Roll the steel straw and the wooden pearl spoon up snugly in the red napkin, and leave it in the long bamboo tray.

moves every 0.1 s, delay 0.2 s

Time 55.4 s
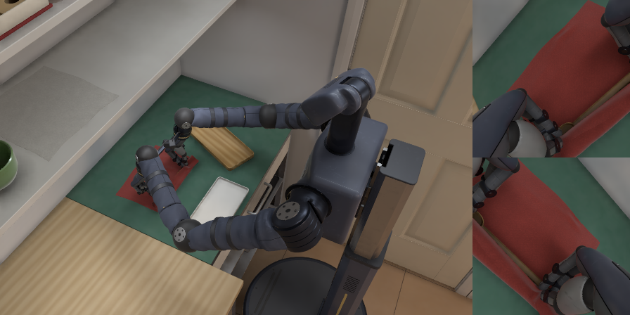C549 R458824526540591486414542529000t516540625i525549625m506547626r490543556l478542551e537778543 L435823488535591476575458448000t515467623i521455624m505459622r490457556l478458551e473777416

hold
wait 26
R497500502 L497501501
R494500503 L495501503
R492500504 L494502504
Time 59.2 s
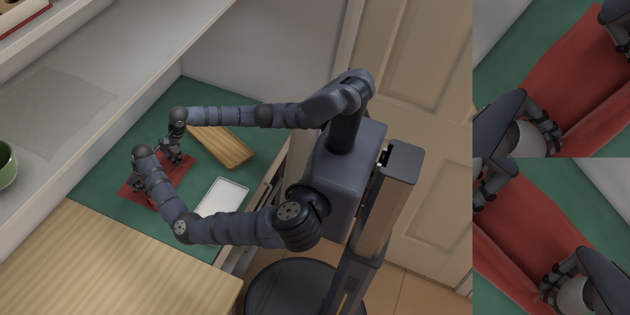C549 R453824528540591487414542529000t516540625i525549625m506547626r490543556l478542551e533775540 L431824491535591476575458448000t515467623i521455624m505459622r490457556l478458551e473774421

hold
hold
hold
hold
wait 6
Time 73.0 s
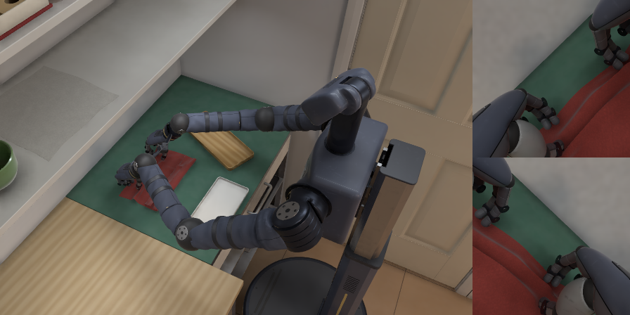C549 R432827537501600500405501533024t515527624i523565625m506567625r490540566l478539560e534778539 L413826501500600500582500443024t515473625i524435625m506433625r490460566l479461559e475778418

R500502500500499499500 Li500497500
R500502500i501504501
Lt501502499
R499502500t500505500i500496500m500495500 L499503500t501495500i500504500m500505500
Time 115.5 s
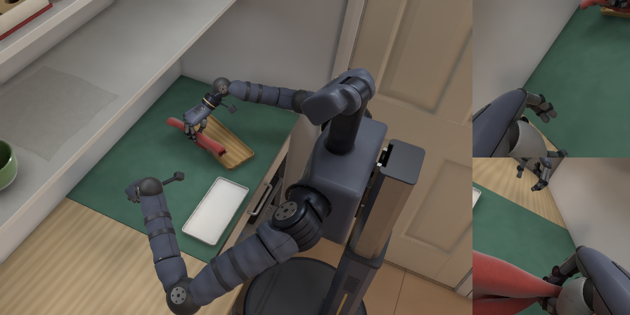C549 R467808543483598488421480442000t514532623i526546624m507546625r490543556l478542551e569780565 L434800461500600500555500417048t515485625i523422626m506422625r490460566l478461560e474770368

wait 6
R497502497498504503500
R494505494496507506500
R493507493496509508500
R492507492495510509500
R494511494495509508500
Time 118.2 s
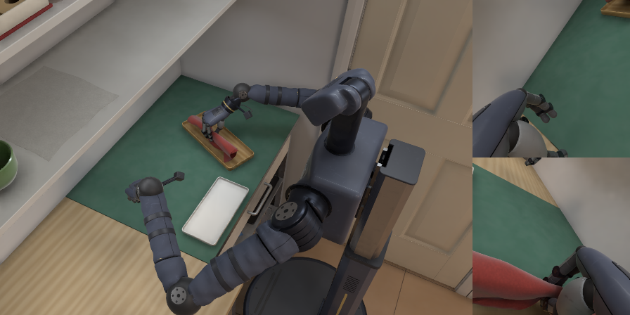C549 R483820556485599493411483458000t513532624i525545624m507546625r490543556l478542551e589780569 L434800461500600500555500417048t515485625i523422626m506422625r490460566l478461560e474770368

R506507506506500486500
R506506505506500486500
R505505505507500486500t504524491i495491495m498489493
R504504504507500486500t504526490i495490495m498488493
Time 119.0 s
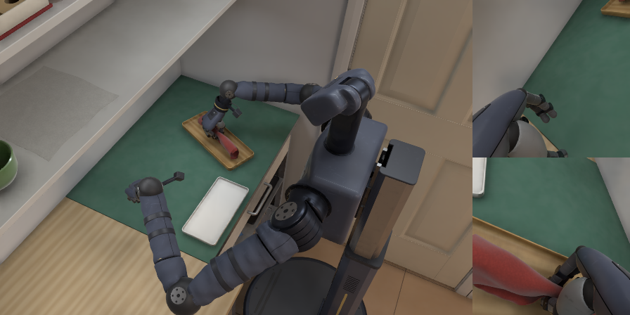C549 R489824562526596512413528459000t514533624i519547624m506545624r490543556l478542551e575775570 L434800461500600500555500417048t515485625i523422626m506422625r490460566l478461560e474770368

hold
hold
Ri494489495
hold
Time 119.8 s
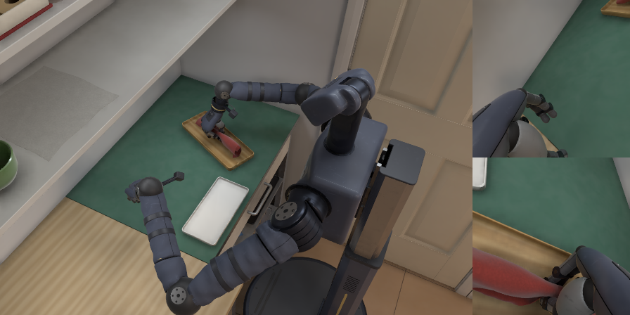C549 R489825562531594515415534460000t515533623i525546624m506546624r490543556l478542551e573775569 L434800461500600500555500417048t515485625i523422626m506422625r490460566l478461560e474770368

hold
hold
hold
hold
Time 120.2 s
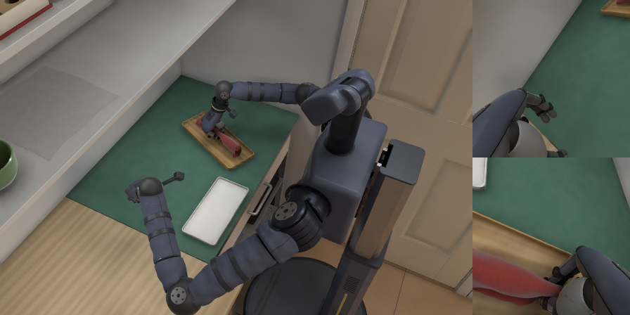C549 R489825562531594515415534460000t515533623i525546624m506546624r490543556l478542551e573775569 L434800461500600500555500417048t515485625i523422626m506422625r490460566l478461560e474770368

hold
hold
hold
hold
hold
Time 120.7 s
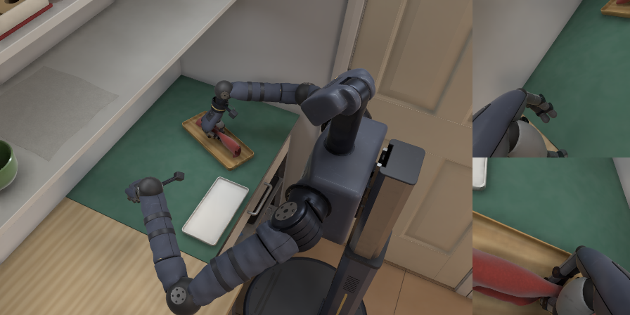C549 R489825562531594515415534460000t515533623i525546624m506546624r490543556l478542551e573775569 L434800461500600500555500417048t515485625i523422626m506422625r490460566l478461560e474770368

hold
hold
hold
hold
hold
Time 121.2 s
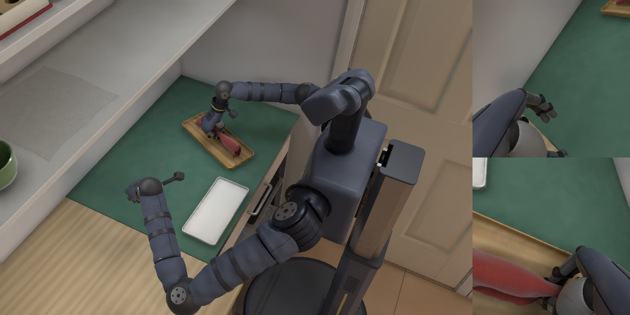C549 R489825562531594515415534460000t515533623i525546624m506546624r490543556l478542551e573775569 L434800461500600500555500417048t515485625i523422626m506422625r490460566l478461560e474770368

hold
hold
hold
hold
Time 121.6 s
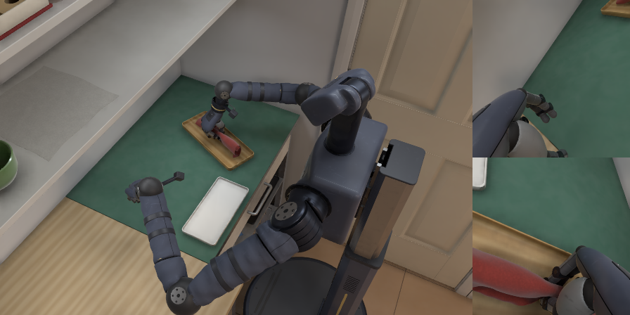C549 R489825562531594515415534460000t515533623i525546624m506546624r490543556l478542551e573775569 L434800461500600500555500417048t515485625i523422626m506422625r490460566l478461560e474770368

hold
hold
hold
hold
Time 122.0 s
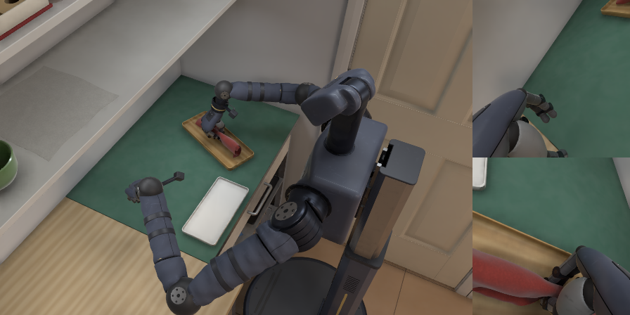C549 R489825562531594515415534460000t514533623i525546624m506546624r490543556l478542551e573775569 L434800461500600500555500417048t515485625i523422626m506422625r490460566l478461560e474770368

hold
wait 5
R500492499498500504500
R499483498496500509500
R498479498494500512500
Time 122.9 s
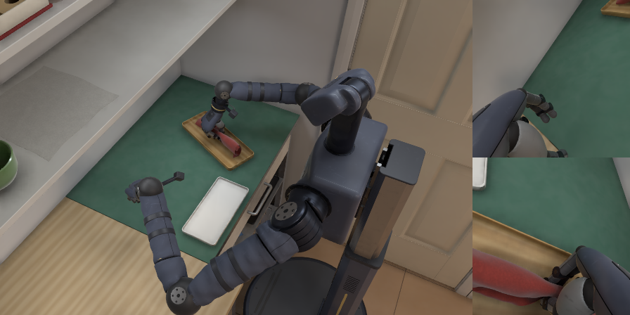C549 R489824562528595513414531460000t514533623i525546624m506546624r490543556l478542551e574775570 L434800461500600500555500417048t515485625i523422626m506422625r490460566l478461560e474770368

R496478496493500514500
R492481492493500515500
R487485488493500515500
R482491485493500515500t503523492i494490496m499489494
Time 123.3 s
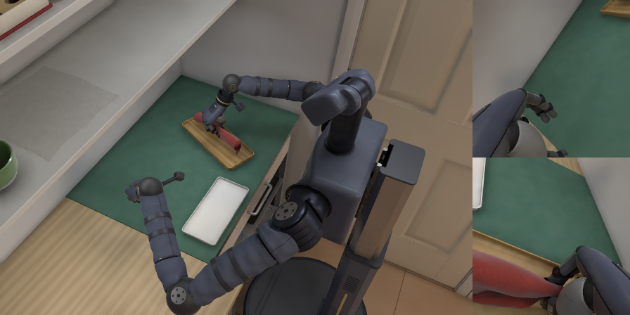C549 R486815559508600504410509458000t514533623i525546624m506546624r490543556l478542551e581775571 L434800461500600500555500417048t515485625i523422626m506422625r490460566l478461560e474770368

R478495482493500515500t503518494i495492496m499491495
R477497481493500515500t503521493i495491496m499490495
R477498480493500515500t503524491i496489494m499489493
R477498481493501515500t504526490i495487494m499488492
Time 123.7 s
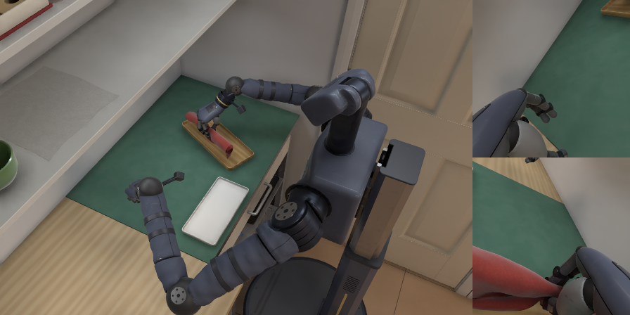C549 R476812551486599493411484458000t514533623i523546624m506546625r490543556l478542551e582780569 L434800461500600500555500417048t515485625i523422626m506422625r490460566l478461560e474770368

R478499481493500515500
R479501482494500515500
R481505484494500513500
R489511491495500510500i494488494
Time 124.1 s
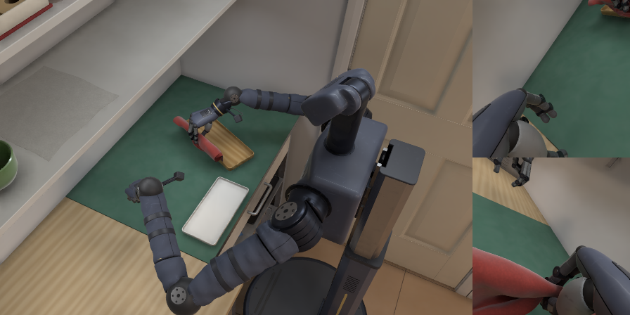C549 R466811542464592483417461461000t514533624i524546624m506546625r490543556l478542551e580788563 L434800461500600500555500417048t515485625i523422626m506422625r490460566l478461560e474770368

R498516498498501506500
R506515504
R512509509500500500500
R515504512500500498500
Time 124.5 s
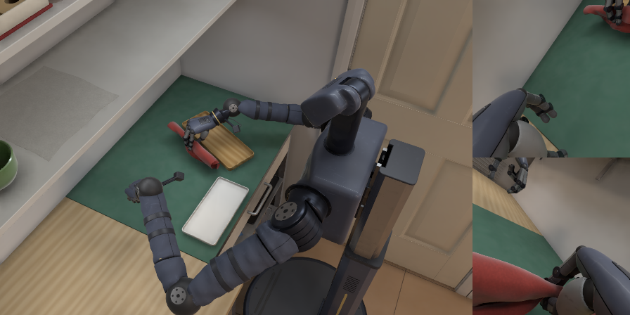C549 R463817541455587480421451463000t514533624i525546624m506546625r490543556l478542551e581793559 L434800461500600500555500417048t515485625i523422626m506422625r490460566l478461560e474770368

R517502513501500498500e514492508
R517500513501500498500
R517500513501499497500
R517500513501499497500
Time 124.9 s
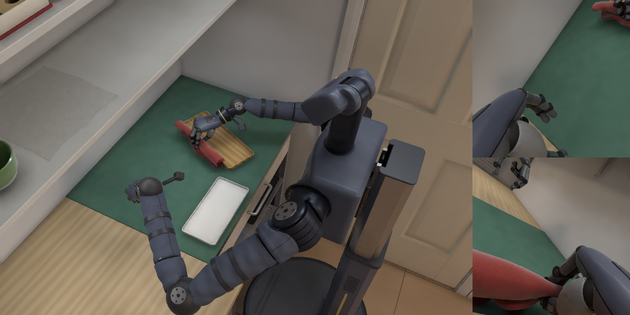C549 R470818546458589481420454463000t514533624i525546624m506546625r490543556l478542551e588790561 L434800461500600500555500417048t515485625i523422626m506422625r490460566l478461560e474770368

R516500514501500497500
R516501513502500497500
R515503511502500496500
R510506508502500495500t503523491i495490495m499489493
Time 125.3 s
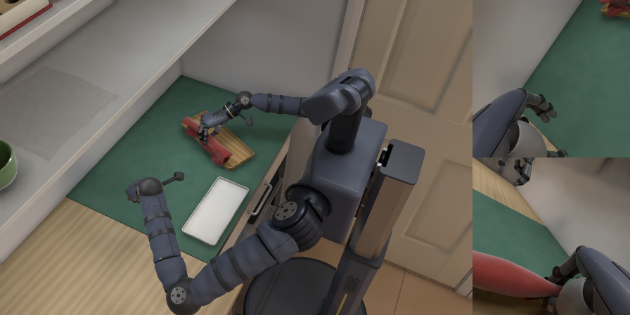C549 R478819552462591483418458462000t514533624i525546624m506546625r490543556l478542551e593787564 L434800461500600500555500417048t515485625i523422626m506422625r490460566l478461560e474770368

R506509505502500494500t503520493i495492496m499491495
R503510504503500494500t503522492i495490496m499489494
R502510502503500495500t503520493m498490495
R501506501t502518494i498490496m498491495
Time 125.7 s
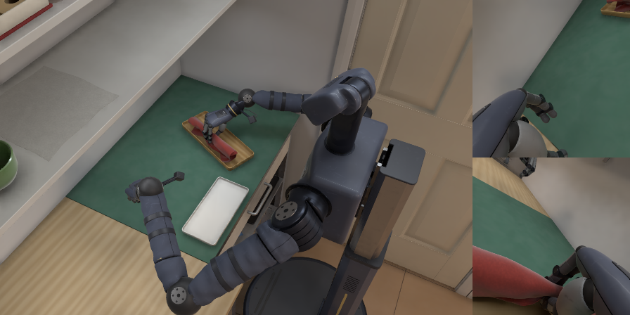C549 R481822555470594486415466460000t515533624i522547625m507546625r490543556l478542551e594785566 L434800461500600500555500417048t515485625i523422626m506422625r490460566l478461560e474770368

R501502500500500499500
hold
R500499500
hold
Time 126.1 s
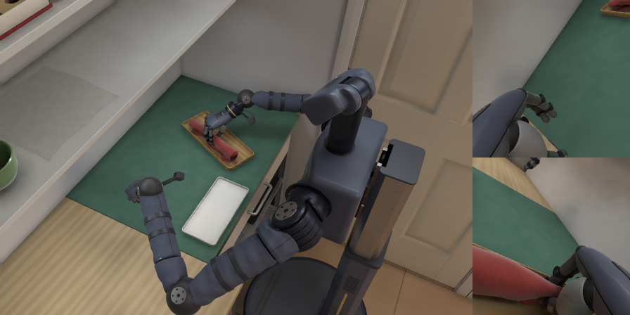C549 R482824556472595487414469460000t514532624i524546624m506546625r490543556l478542551e593785566 L434800461500600500555500417048t515485625i523422626m506422625r490460566l478461560e474770368

hold
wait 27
R501500501502500495500
R502501501505500490500
R502501502506500488500t503520493
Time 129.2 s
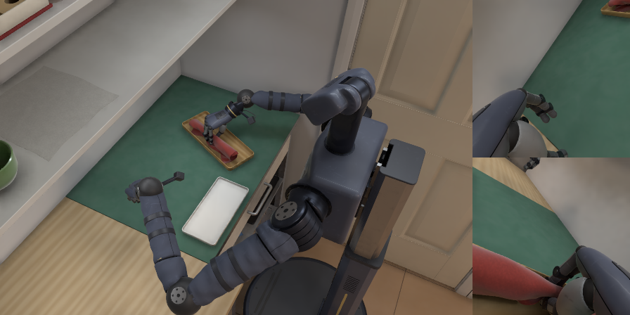C549 R482824556475596488413472459000t514532624i524546624m506545625r490543556l478542551e592785566 L434800461500600500555500417048t515485625i523422626m506422625r490460566l478461560e474770368

R503501503506500487500t502519494
R503501503506500486500t503520493
R503501503507500485500
R503500503507500486500t503523491i496490495m498490493
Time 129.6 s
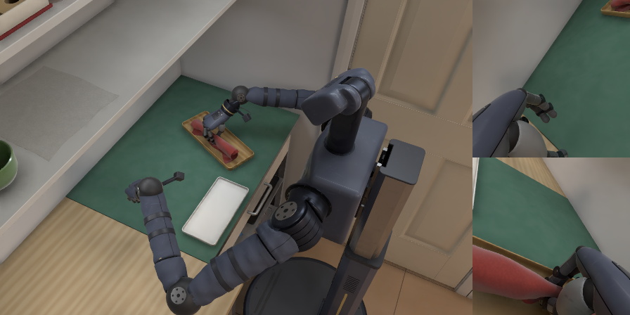C549 R484825557494600497410493458000t515532624i524546624m506545625r490543556l478542551e586781568 L434800461500600500555500417048t515485625i523422626m506422625r490460566l478461560e474770368

R503500503506500486500t502519494i497492496m499492495
R504500504506500486500
R503500504507500486500t503520493i496491496m499491495
R503500503506500487500t503522492i495490496m500490494
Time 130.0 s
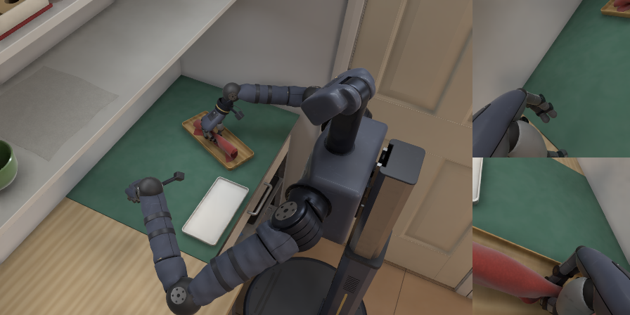C549 R486825559516599507411517458000t514533624i524546624m504546625r490543556l478542551e578778569 L434800461500600500555500417048t515485625i523422626m506422625r490460566l478461560e474770368

R503500502505500489500t504525490i495488494m500488493
R501500501503500494500t503518494i500490495m500492495
hold
Ri496492496
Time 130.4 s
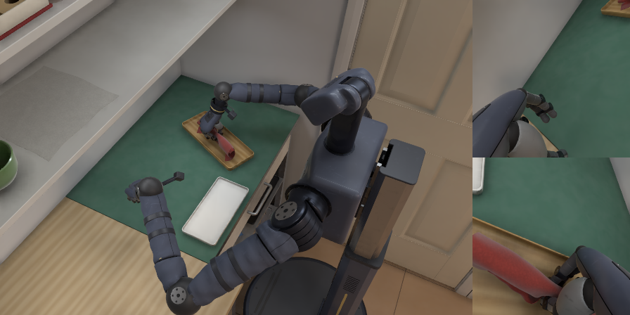C549 R488825561531594514415534460000t515533624i524546624m507546625r490543556l478542551e571776568 L434800461500600500555500417048t515485625i523422626m506422625r490460566l478461560e474770368

Ri495493497
hold
Ri497491496
hold
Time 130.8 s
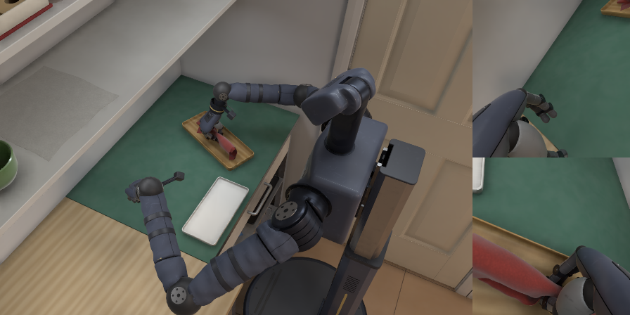C549 R488825561531594514415534460000t515533624i523547624m507546625r490543556l478542551e571776568 L434800461500600500555500417048t515485625i523422626m506422625r490460566l478461560e474770368

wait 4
Rt501512496i500498499m499498498r500499501l500500501
R501501500t500498500i503514503m500515502r500500504l501498505
Rt500487500i502526501m500523501r500498505
R500500500t500483501i502525500m500522500r500498508l501498506
Ri500525499m498523499l500499504
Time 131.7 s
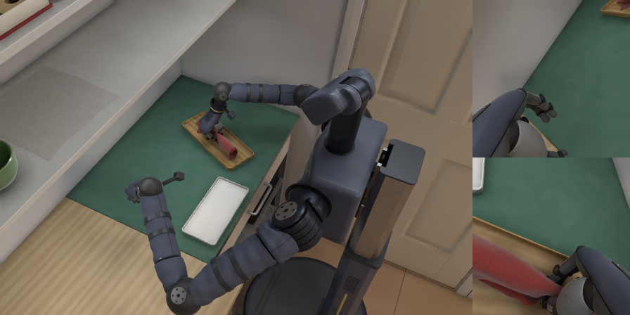C549 R488826561530594514415534460003t515534623i523551625m507553625r490543559l478540554e571776568 L434800461500600500555500417048t515485625i523422626m506422625r490460566l478461560e474770368

R500503500500500499500t500494500i499521499m498519499r500499504l500500503
Rt500499500i499519499m498516500
Ri500515500m499512501
R500505500i500512501m499509502
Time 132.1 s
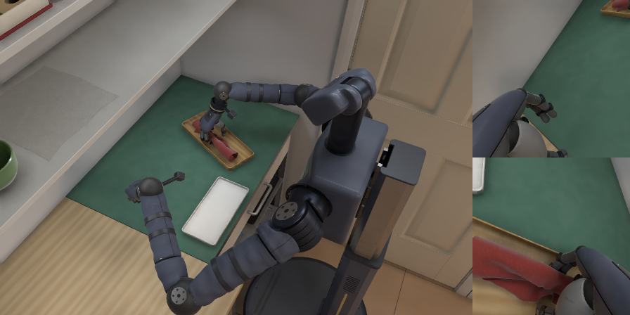C549 R488824561530594514414534460041t515518624i523573623m506576623r490540565l478539559e571775569 L435800461500600500555500417048t515485625i523422626m506422625r490460566l478461560e474770368

Ri501509502m500506503
Ri501508502
Ri502507503m501504503
Rm501503503
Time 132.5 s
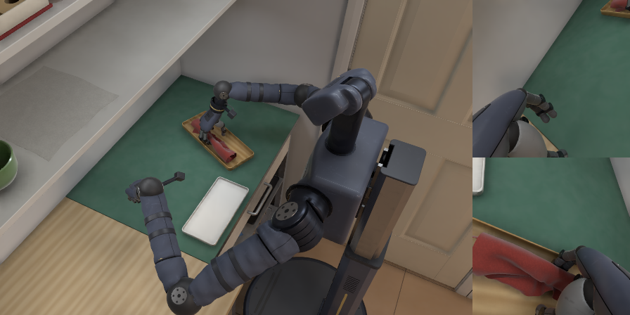C549 R488824561530594514414533460046t515518624i522579623m505579623r490540566l479539559e571775569 L435800461500600500555500417048t515485625i523422626m506422625r490460566l478461560e474770368

Ri502506502m501503503
Ri502506502m501502503
Rm501502502
hold
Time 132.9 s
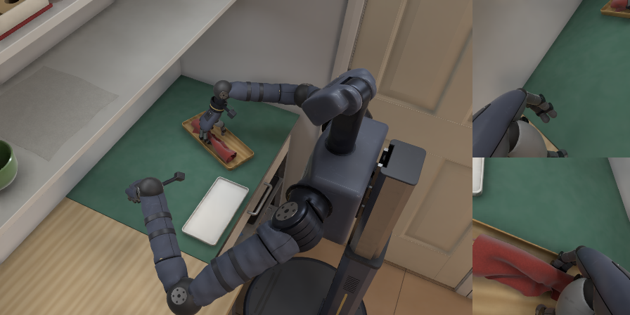C549 R488823561529595514414532460044t515518624i523577625m506578625r490540566l479539559e571775569 L435800461500600500555500417048t515485625i523422626m506422625r490460566l478461560e474770368

Ri502507501m500502501
hold
Rm500501501
Ri501507500
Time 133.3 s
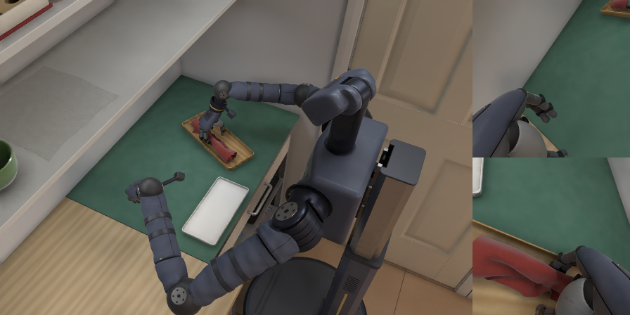C549 R487823561529595514414532460043t515518624i524576626m506577626r490540566l479539559e571775569 L435800461500600500555500417048t515485625i523422626m506422625r490460566l478461560e474770368

Ri501506500m500501500
R503508500
R503507500m500501500
R503506500
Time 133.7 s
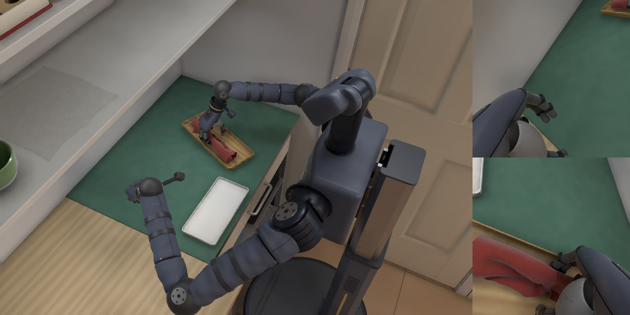C549 R487823561529595514414532460043t515518624i524576626m506576626r490540566l479539559e571775569 L435800461500600500555500417048t515485625i523422626m506422625r490460566l478461560e474770368

hold
R502505500
Rm500499500
R502504500i502505500
R502503500
R502497500i501504500
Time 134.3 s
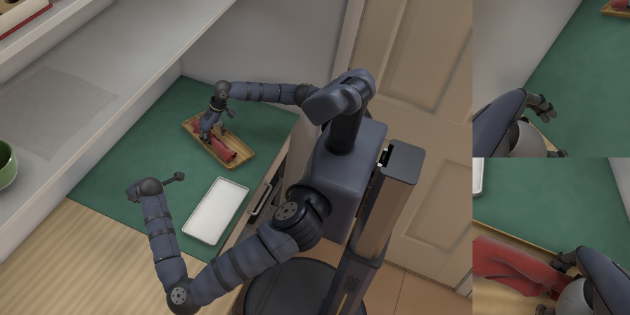C549 R488823561530594514414533460043t515518624i524577626m506577626r490540566l479539559e571775569 L434800461500600500555500417048t515485625i523422626m506422625r490460566l478461560e474770368

R501490499i501503500
R500483500i500499500m500499499
R500479500i499496500
R499477502500500500500i499496500
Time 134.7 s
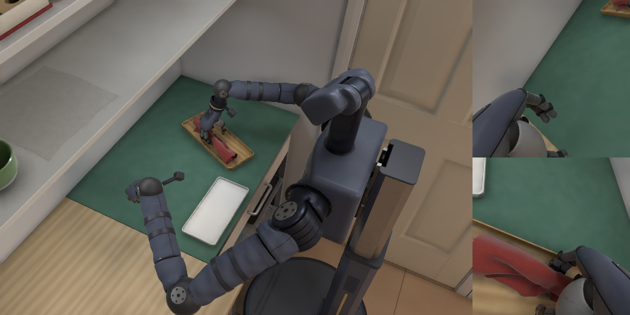C549 R488821561531594514415534460045t515518624i525580626m506576626r490540566l479539559e571774569 L434800461500600500555500417048t515485625i523422626m506422625r490460566l478461560e474770368

R496475505500500501500i499497500
R490472511499500502500
R484469517498500503500
R482467520498500504500
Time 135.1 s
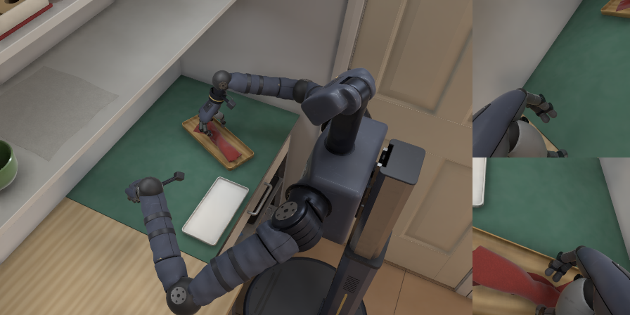C549 R487810562530594514414533460042t515518624i524576626m506575625r490540566l479539559e568770571 L434800461500600500555500417048t515485625i523422626m506422625r490460566l478461560e474770368

R482468520498500505500
R484473518499500504500
R488480513499500503500
R494489507
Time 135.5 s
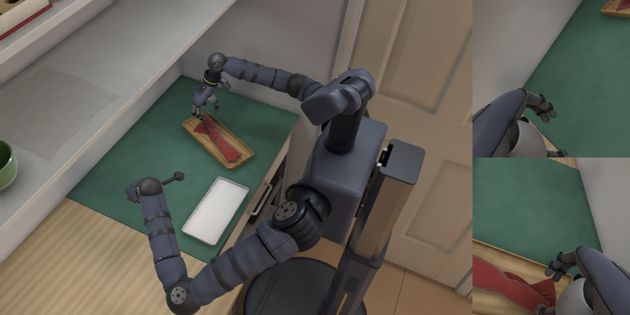C549 R478796571524597511412526459042t515518624i524576626m506575625r490540566l479539559e561763571 L434800461500600500555500417048t515485625i523422626m506422625r490460566l478461560e474770368

hold
R500500500
hold
Rt500496500i500503500m500504500
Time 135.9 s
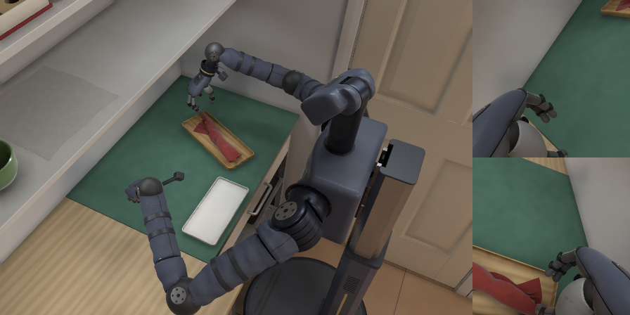C549 R476792573522597510412524459042t515518624i524576626m506575625r490540566l479539559e560762570 L434800461500600500555500417048t515485625i523422626m506422625r490460566l478461560e474770368

R500505501t500488500i500512500m500512500
R501510503t500483500i500516500m500516500
R501514504t500487500
R501516505
R501517505500500501500
